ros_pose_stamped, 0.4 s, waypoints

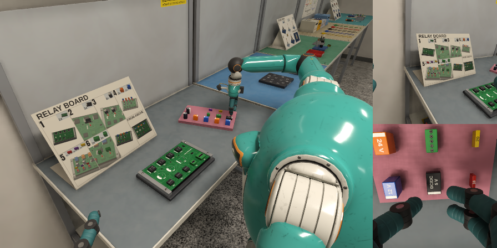R 345 -462 70, -1 -4 -100, 20 -98 3, 26, tips 0 -23 146, 12 21 147, -12 21 147. L 349 479 326, 76 -64 -7, -64 -77 6, 126, tips 0 75 145, 12 -74 147, -12 -74 147. Base. Camera 61 555 664, 40 -74 -55, -88 -47 -1
right_pose: {position: {x: 0.3450, y: -0.4615, z: 0.0699}, orientation: {x: 0.995, y: 0.100, z: -0.007, w: 0.017}}
right_gripper: {position: 0.0263}
right_thumb: {thumb_x: 0.0000, thumb_y: -0.0225, thumb_z: 0.1455}
right_index: {index_x: 0.0115, index_y: 0.0209, index_z: 0.1468}
right_middle: {middle_x: -0.0115, middle_y: 0.0209, middle_z: 0.1468}
left_pose: {position: {x: 0.3490, y: 0.4786, z: 0.3259}, orientation: {x: 0.694, y: -0.231, z: 0.633, w: 0.251}}
left_gripper: {position: 0.1261}
left_thumb: {thumb_x: 0.0000, thumb_y: 0.0751, thumb_z: 0.1454}
left_index: {index_x: 0.0115, index_y: -0.0741, index_z: 0.1465}
left_middle: {middle_x: -0.0115, middle_y: -0.0741, middle_z: 0.1465}
base: {forward: 0.0000, left: 0.0000, turn_left: 0.000}

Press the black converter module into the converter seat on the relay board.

right_pose: {position: {x: 0.3492, y: -0.4608, z: 0.0669}, orientation: {x: 0.995, y: 0.100, z: -0.005, w: 0.017}}
right_gripper: {position: 0.0267}
right_thumb: {thumb_x: 0.0000, thumb_y: -0.0228, thumb_z: 0.1450}
right_index: {index_x: 0.0115, index_y: 0.0213, index_z: 0.1469}
right_middle: {middle_x: -0.0115, middle_y: 0.0213, middle_z: 0.1469}
left_pose: {position: {x: 0.3489, y: 0.4786, z: 0.3259}, orientation: {x: 0.694, y: -0.232, z: 0.633, w: 0.251}}
base: {forward: -0.0002, left: -0.0001, turn_left: 0.000}
